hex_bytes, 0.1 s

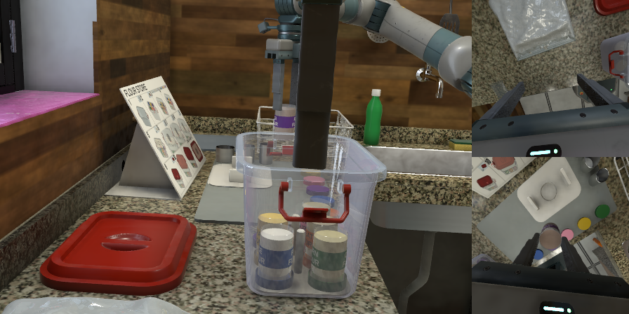R 137 165 1329, 0 100 1, 73 0 68, 53. L 69 82 445, 0 100 0, 14 0 99, 128. Base. Camera 392, 1 23 97, 100 -4 0

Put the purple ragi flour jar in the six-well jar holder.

74E7217988047FF7F3A23800800800800800800000800800800
